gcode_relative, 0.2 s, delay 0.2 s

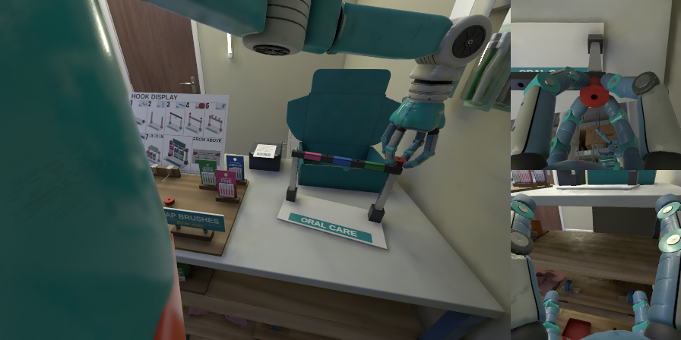R 301 -62 815, 48 88 5, 62 -30 -73, 126, tips 0 -73 123, 72 0 123, 0 72 123, -72 0 123. L 593 217 1036, 0 0 -100, 99 -17 1, 21, tips 0 16 122, 17 0 122, 0 -18 122, -17 0 122. Base. Head 57 30. Camera 125 76 1227, 47 73 -50, 84 -54 0

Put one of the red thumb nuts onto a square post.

T2 G91 G1 X0.3 Y0.6 Z0.4 A0.3 B0.3 C14.3 S28.8
T2 M100 (thumb) 0.0 4.0 0.5
T2 M100 (index) 3.7 0.0 0.6
T2 M100 (middle) 0.0 -3.5 0.6
T2 M100 (ring) -3.5 0.0 0.6
